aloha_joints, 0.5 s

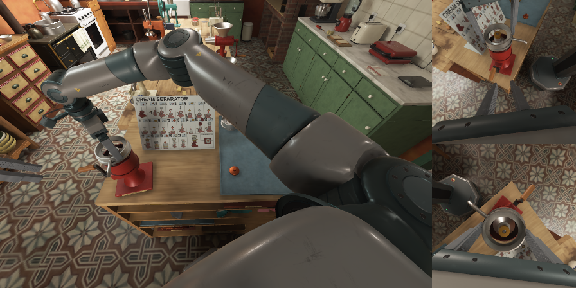R joints 96 -3 -107 65 -77 76 143, 668 99 1099, 0 0 -100, 98 21 0, 116. L joints 101 56 -113 88 -55 61 114, 649 316 1131, 4 -50 -86, -100 -8 0, 36. Torso joints 881. Base. Head -32 50. Camera 123 -37 1600, 54 -34 -77, -53 -85 0
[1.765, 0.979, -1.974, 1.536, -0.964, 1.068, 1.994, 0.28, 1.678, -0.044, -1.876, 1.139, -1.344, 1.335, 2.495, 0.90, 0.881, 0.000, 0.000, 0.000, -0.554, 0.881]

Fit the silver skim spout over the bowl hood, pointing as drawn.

[1.765, 0.979, -1.974, 1.537, -0.964, 1.067, 1.995, 0.28, 1.639, -0.051, -1.895, 1.129, -1.370, 1.302, 2.496, 0.82, 0.881, 0.000, 0.000, 0.000, -0.553, 0.880]
